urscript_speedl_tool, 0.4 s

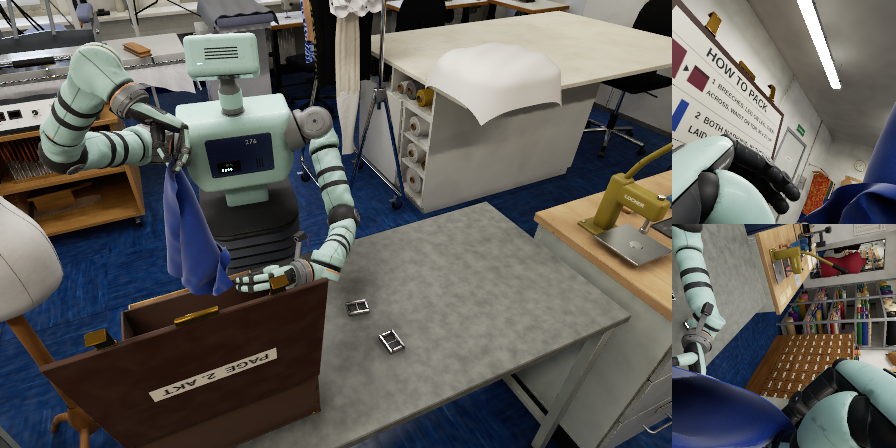R -291 373 663, 12 81 -57, 98 0 21, 0, tips 8 36 104, 17 35 103, 3 41 107. L -207 629 638, -100 4 -8, -5 48 88, 18, tips 12 -24 104, 18 -54 105, 3 -54 105. Base. Camera 935, -1 61 80, 100 2 0

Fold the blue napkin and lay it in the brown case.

speedl(in_tool([0.000, 0.001, 0.000, 0.00, 0.00, 0.00]), a=5) # right
rq_move(255) # right
set_thumb([0.000, 0.000, 0.000]) # right
set_index([0.000, 0.000, 0.000]) # right
set_middle([0.000, 0.000, 0.000]) # right
speedl(in_tool([0.000, -0.002, 0.006, 0.00, 0.00, 0.00]), a=5) # left
rq_move(198) # left
set_thumb([0.000, 0.000, 0.000]) # left
set_index([0.000, 0.000, 0.000]) # left
set_middle([0.000, 0.000, 0.000]) # left
set_base([0.000, 0.000, 0.000])
